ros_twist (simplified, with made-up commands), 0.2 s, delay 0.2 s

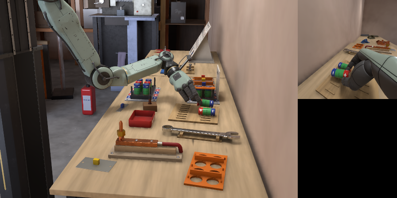R 581 334 52, 62 5 -78, 30 -94 18, 12, tips 19 35 148, 20 79 150, 8 53 81, -13 49 72. Base. Camera 916 -1054 513, -36 88 -31, 92 38 0

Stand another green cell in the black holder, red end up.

twist: {linear: {x: -0.096, y: 0.041, z: 0.064}, angular: {x: -0.30, y: 0.47, z: 0.99}}
gripper: {position: 0.000}
thumb: {thumb_x: 0.000, thumb_y: 0.000, thumb_z: 0.000}
index: {index_x: 0.000, index_y: 0.000, index_z: 0.000}
middle: {middle_x: 0.000, middle_y: 0.005, middle_z: -0.005}
ring: {ring_x: 0.000, ring_y: 0.004, ring_z: -0.008}
cmd_vel: {linear: {x: 0.000, y: 0.000}, angular: {z: 0.00}}
